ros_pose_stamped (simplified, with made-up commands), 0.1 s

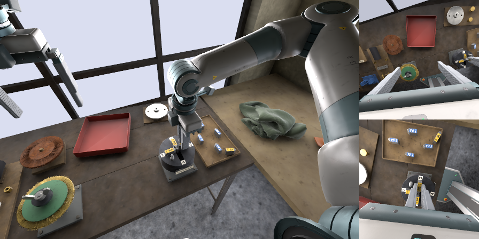R 450 -134 923, 0 0 -100, -99 -12 0, 13. L 519 199 1123, 0 0 -100, 0 -100 0, 128. Base. Camera 133 -23 1388, 67 -20 -72, -29 -96 0
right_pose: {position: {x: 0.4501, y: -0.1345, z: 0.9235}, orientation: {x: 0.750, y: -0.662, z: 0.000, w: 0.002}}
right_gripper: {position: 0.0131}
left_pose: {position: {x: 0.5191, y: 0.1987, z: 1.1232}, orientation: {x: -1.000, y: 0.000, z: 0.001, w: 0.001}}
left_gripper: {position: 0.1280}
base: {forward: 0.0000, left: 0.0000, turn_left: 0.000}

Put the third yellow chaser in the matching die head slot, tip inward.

right_pose: {position: {x: 0.4498, y: -0.1350, z: 0.9156}, orientation: {x: 0.750, y: -0.662, z: 0.000, w: 0.001}}
right_gripper: {position: 0.0001}
left_pose: {position: {x: 0.5192, y: 0.1987, z: 1.1231}, orientation: {x: -1.000, y: 0.000, z: 0.001, w: 0.001}}
base: {forward: 0.0001, left: 0.0000, turn_left: 0.000}
